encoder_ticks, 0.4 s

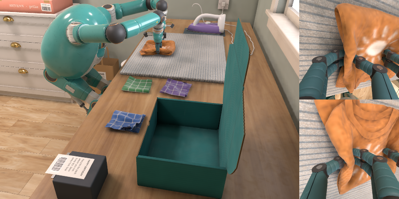R joints 131 64 -78 100 113 -76 -32, 528 -56 801, -5 33 -94, -11 94 33, 3, tips 0 -8 142, 12 12 145, -12 13 145. L joints 123 66 -67 108 -76 80 -13, 519 68 799, 4 -31 -95, 11 -94 31, 3, tips 0 10 143, 12 -9 144, -12 -10 144. Torso joints 230. Base. Camera 807 -1526 1382, -19 83 -53, 98 22 0
3534,2777,1163,3191,3331,1182,1681,3,0,-8,142,12,12,145,-12,13,145,3446,2799,1287,3273,1179,2959,1905,3,0,10,143,12,-9,144,-12,-10,144,230,0,0,2048

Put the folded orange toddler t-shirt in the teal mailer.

3542,2777,1166,3188,3335,1170,1683,0,0,14,129,12,-9,135,-12,-9,135,3460,2798,1287,3266,1188,2972,1905,0,0,-15,128,12,8,136,-12,6,136,230,0,0,2048
